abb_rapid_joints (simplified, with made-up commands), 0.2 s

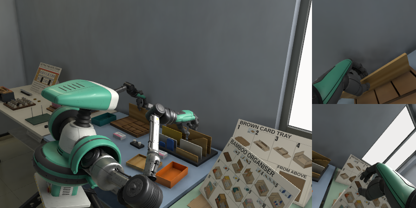R joints -37 95 94 135 69 -74 53, 497 -261 1097, 49 0 -87, 87 0 49, 20, tips 15 30 125, 24 64 126, 6 65 125, -10 40 66, -22 39 59. L joints 104 56 -74 44 73 -59 6, 699 577 887, 4 5 -100, -95 -31 -5, 18, tips 15 -30 125, 24 -63 126, 6 -63 126, -10 -41 64, -22 -39 59. Torso joints 130. Base. Camera -199 -1136 1605, 48 81 -33, 86 -51 1
T_ROB_R: MoveAbsJ [-37.3,95.0,93.7,135.3,68.8,-73.8,53.4], v10, fine, tool0;
T_ROB_R: g_MoveTo 20.0;
T_ROB_R: Set_thumb [14.6,29.5,124.7];
T_ROB_R: Set_index [23.9,64.3,125.7];
T_ROB_R: Set_middle [6.4,64.7,125.2];
T_ROB_R: Set_ring [-10.1,40.0,65.8];
T_ROB_R: Set_little [-21.8,38.8,59.4];
T_ROB_L: MoveAbsJ [103.9,56.2,-73.7,44.3,73.3,-59.1,5.6], v10, fine, tool0;
T_ROB_L: g_MoveTo 17.7;
T_ROB_L: Set_thumb [15.2,-30.3,124.9];
T_ROB_L: Set_index [23.7,-63.1,125.8];
T_ROB_L: Set_middle [6.5,-63.0,125.8];
T_ROB_L: Set_ring [-10.2,-41.2,64.2];
T_ROB_L: Set_little [-21.6,-39.2,58.7];
Set_torso [129.8];
Set_base [0.0,0.0,0.0];

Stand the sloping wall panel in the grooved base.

T_ROB_R: g_MoveTo 19.6;
T_ROB_R: Set_thumb [14.6,29.6,124.7];
T_ROB_R: Set_index [23.9,64.3,125.8];
T_ROB_R: Set_middle [6.4,64.4,125.9];
T_ROB_R: Set_ring [-10.2,40.0,65.8];
T_ROB_R: Set_little [-21.3,39.3,59.1];
T_ROB_L: g_MoveTo 18.1;
T_ROB_L: Set_thumb [15.2,-29.7,124.8];
T_ROB_L: Set_index [24.2,-63.3,125.8];
T_ROB_L: Set_middle [6.5,-63.1,125.8];
T_ROB_L: Set_ring [-10.2,-40.2,65.6];
T_ROB_L: Set_little [-21.3,-39.2,58.8];
Set_base [0.0,-0.1,0.0];
